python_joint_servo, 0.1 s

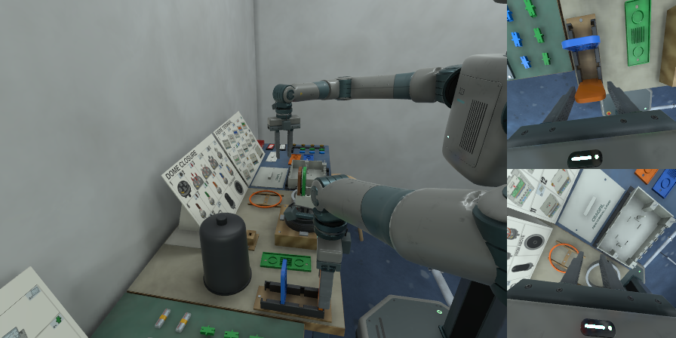R joints 81 45 -80 94 -96 93 115, 643 -290 168, 0 0 -100, -92 -39 0, 39. L joints 91 58 -114 123 -103 70 -114, 478 310 70, 0 0 -100, -1 -100 0, 77. Torso joints 746. Base. Camera 522 797 601, 21 -89 -41, -98 -21 -4
right.servo_j([1.406, 0.790, -1.402, 1.649, -1.684, 1.624, 2.011])
right.gripper.move(0.039)
left.servo_j([1.584, 1.014, -1.989, 2.146, -1.796, 1.225, -1.981])
left.gripper.move(0.077)
torso.move(0.746)
base.move(0.000, 0.000, 0.000)

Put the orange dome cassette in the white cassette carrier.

right.servo_j([1.406, 0.789, -1.402, 1.648, -1.684, 1.624, 2.011])
left.servo_j([1.583, 1.013, -1.989, 2.144, -1.795, 1.225, -1.982])
left.gripper.move(0.050)
